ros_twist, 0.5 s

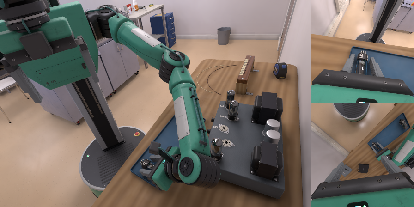R 575 56 353, 0 0 -100, 0 100 0, 110. L 616 160 27, -71 -43 -56, -53 85 1, 45. Camera 942 134 506, -77 22 -60, 39 90 -18

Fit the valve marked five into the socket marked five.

right_twist: {linear: {x: 0.000, y: 0.000, z: 0.000}, angular: {x: 0.00, y: 0.00, z: 0.00}}
right_gripper: {position: 0.110}
left_twist: {linear: {x: -0.002, y: -0.002, z: -0.002}, angular: {x: 0.00, y: 0.00, z: 0.00}}
left_gripper: {position: 0.005}
